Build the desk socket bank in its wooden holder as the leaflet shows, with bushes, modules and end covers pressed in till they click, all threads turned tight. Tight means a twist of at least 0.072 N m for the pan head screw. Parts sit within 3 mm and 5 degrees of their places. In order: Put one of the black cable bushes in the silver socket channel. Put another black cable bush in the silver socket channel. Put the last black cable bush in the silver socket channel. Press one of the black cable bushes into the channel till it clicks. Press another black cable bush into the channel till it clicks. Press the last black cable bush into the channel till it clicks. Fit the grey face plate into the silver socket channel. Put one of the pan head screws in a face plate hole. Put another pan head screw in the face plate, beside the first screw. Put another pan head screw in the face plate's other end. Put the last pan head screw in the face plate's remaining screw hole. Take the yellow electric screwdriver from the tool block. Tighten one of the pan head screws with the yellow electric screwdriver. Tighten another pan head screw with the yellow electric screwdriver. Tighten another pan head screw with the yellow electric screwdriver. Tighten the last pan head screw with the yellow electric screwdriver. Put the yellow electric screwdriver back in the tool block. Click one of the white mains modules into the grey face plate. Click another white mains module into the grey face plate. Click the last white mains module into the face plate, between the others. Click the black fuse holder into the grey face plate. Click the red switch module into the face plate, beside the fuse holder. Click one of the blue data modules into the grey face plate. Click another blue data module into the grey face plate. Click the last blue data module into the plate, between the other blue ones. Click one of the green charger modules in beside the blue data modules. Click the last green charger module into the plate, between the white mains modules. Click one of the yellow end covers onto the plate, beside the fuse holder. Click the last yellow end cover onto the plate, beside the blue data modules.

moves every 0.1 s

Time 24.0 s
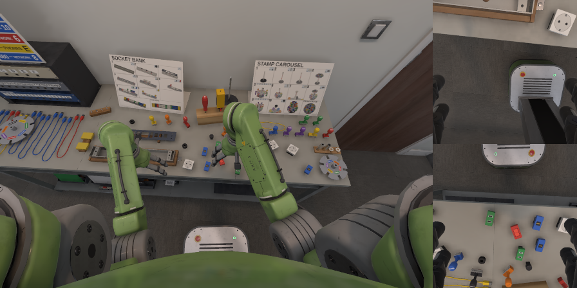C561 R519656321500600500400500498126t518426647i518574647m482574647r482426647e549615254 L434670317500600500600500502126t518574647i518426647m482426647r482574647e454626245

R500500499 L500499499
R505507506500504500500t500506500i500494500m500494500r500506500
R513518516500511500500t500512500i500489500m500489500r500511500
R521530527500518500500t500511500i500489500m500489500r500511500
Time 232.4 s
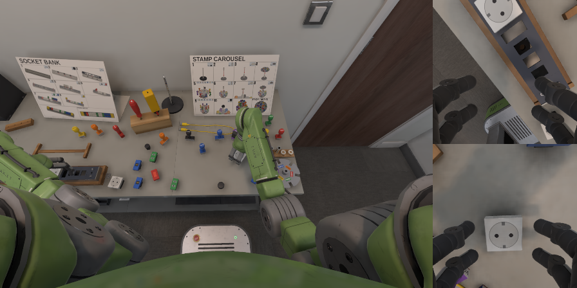C561 R531686342500600499443500418064t518460647i518540646m482540646r482460646e548631268 L353668306499600499562501578064t519540646i518461647m482460646r482540647e417611267

L521498496502517498500
hold
hold
L501500499
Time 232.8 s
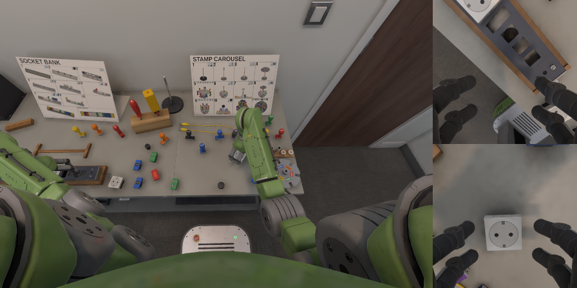C561 R531686342500600500443500418064t518460647i518540646m482540646r482460646e548631268 L356668306500600500570500572064t519540646i518461647m482460646r482540647e421612265

R501501499
R501507500
R500513501501499500500
R500515501
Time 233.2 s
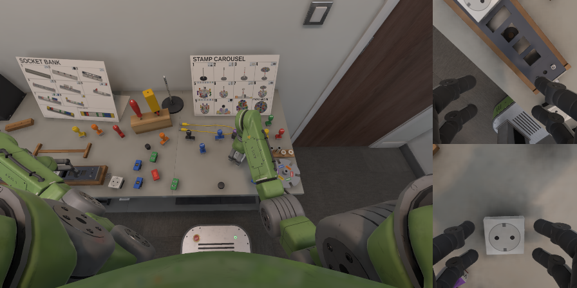C561 R531689343500600500443500418064t518460647i518540646m482540646r482460646e548632268 L356669306500600500570500572064t519540646i518461647m482460646r482540647e421612265

R500514500
R501508499
hold
R501500499
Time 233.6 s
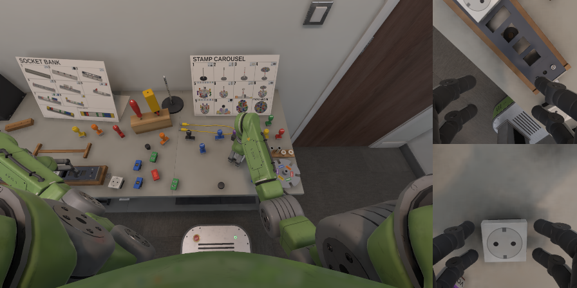C561 R531692343500600500443500418064t518460647i518540646m482540646r482460646e548633267 L356669306500600500570500572064t519540646i518461647m482460646r482540647e421612265

hold
Rt500503500i500497500m500497500r500503500
Rt500508500i500492500m500492500r500508500
Rt500504500i500494500m500494500r500506500
Rt500518496i500474494m500474494r500526494
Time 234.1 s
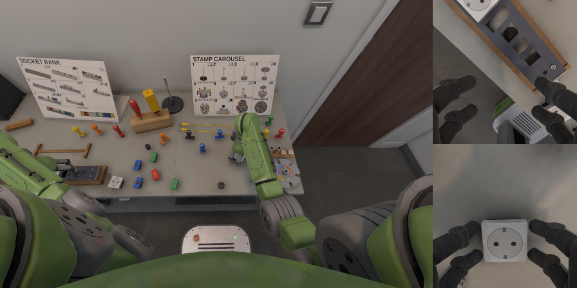C561 R531692343500600500443501418051t518466647i518533646m482533646r482467646e548633267 L356669306500600500570500572064t519540646i518461647m482460646r482540647e421612265

Rt500504500i500497500m500497500r500503500
Rt500508499i500489498m500489498r500512498
Rt500519494i500474491m500473491r500528491
Rt500528489i500461483m500461483r500540483
Rt500524491i500466486m500465486r500535486
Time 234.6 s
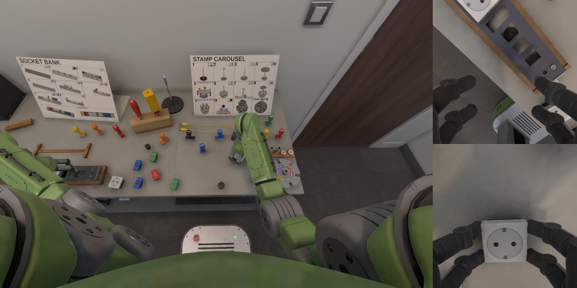C561 R531693343500600500443501418043t518471646i518529646m482530646r482471646e548633267 L356669306500600500570500572064t519540646i518461647m482460646r482540647e421612265

Rt500520493i500470489m500470489r500530489
R501496499t500517495i500473491m500473491r500526491
R501482499t500516495i500475492m500475492r500524492
R500465499500499501500t500515496i500476493m500476493r500523493
R497451499500495500500i500477493
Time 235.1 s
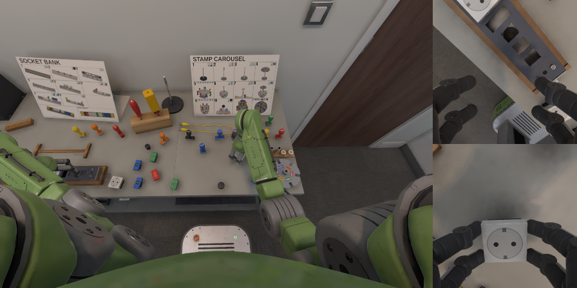C561 R531685343500600501444500417043t518470646i518529646m482530646r482471646e548631267 L356669306500600500570500572064t519540646i518461647m482460646r482540647e421612265

R491446499499490500500i500476493
R478456498499479500500
R466471498499469500500
R458484497499463500500
